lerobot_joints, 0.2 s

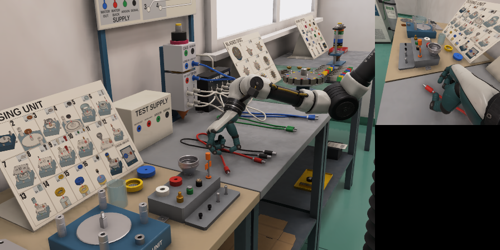R joints 25 19 88 43 -75 1, 564 -255 46, -5 40 -91, 99 13 0, 16, tips 17 24 107, 17 67 108, 6 43 74, -10 40 66, -21 39 60. Torso joints 335. Base. Camera 900 800 548, -19 -92 -34, -97 22 -4
{"j1.pos": 24.9, "j2.pos": 18.9, "j3.pos": 87.8, "j4.pos": 43.4, "j5.pos": -74.6, "j6.pos": 1.1, "grip.pos": 16, "thumb_x.pos": 16.5, "thumb_y.pos": 24.3, "thumb_z.pos": 106.5, "index_x.pos": 17.3, "index_y.pos": 66.5, "index_z.pos": 107.9, "middle_x.pos": 6.2, "middle_y.pos": 43.2, "middle_z.pos": 74.5, "ring_x.pos": -9.6, "ring_y.pos": 39.9, "ring_z.pos": 65.8, "little_x.pos": -21.5, "little_y.pos": 38.7, "little_z.pos": 59.8, "t1.pos": 334.5, "forward.pos": 0.0, "left.pos": 0.0, "turn_left.pos": 0.0}

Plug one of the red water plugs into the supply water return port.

{"j1.pos": 23.7, "j2.pos": 17.2, "j3.pos": 87.5, "j4.pos": 40.3, "j5.pos": -72.2, "j6.pos": 3.0, "grip.pos": 15, "thumb_x.pos": 17.0, "thumb_y.pos": 25.8, "thumb_z.pos": 106.4, "index_x.pos": 17.2, "index_y.pos": 64.5, "index_z.pos": 107.4, "middle_x.pos": 6.2, "middle_y.pos": 43.2, "middle_z.pos": 74.6, "ring_x.pos": -9.6, "ring_y.pos": 39.8, "ring_z.pos": 65.7, "little_x.pos": -21.3, "little_y.pos": 38.7, "little_z.pos": 60.0, "t1.pos": 334.5, "forward.pos": 0.0, "left.pos": 0.0, "turn_left.pos": 0.0}
